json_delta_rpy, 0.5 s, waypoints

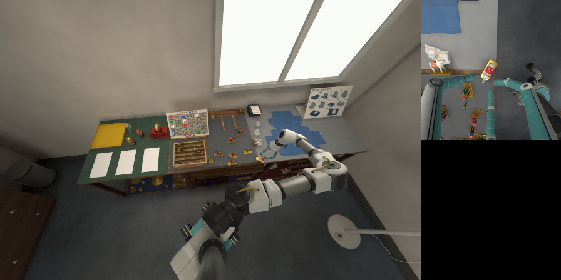R 92 -704 109, 12 14 -98, -40 91 8, 36, tips 0 -47 199, 11 6 199, -12 7 200. Base. Head -44 58. Camera 37 -61 1140, 38 -36 -85, -69 -72 -1

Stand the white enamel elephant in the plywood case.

{"arm": {"position": {"x": 6.9, "y": 2.9, "z": -49.4}, "rotation": {"roll": 2.8, "pitch": 1.9, "yaw": 1.4}, "grip": 0.20, "thumb": {"thumb_x": 0.0, "thumb_y": 0.7, "thumb_z": 0.1}, "index": {"index_x": 0.5, "index_y": 0.4, "index_z": 0.0}, "middle": {"middle_x": 0.3, "middle_y": -0.2, "middle_z": -0.1}}, "base": {"forward": -0.1, "left": 0.1, "turn_left": 0.0}, "head": {"pan": 0.1, "tilt": 0.0}}
